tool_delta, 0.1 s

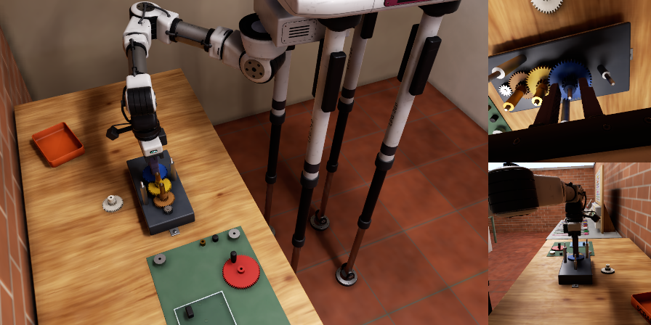R -240 902 840, 0 100 0, -39 0 92, 28. Base. Camera 1850, 1 73 69, 100 -1 0

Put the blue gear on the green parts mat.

R500500500500500500472
